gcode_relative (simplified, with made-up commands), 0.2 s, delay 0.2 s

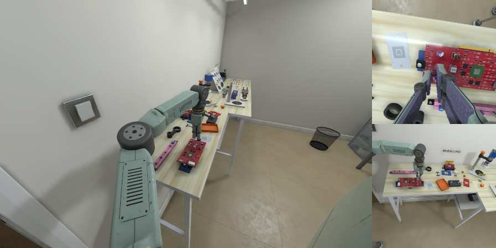R 698 -421 87, 0 0 -100, -66 75 0, 9. Base. Camera 231 -48 521, 72 -46 -52, -54 -84 0

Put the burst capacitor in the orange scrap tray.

G91 G1 X0.0 Y0.0 Z0.0 A0.0 B0.0 C0.0 S0.4
M100 (base) 8.9 -28.2 0.2
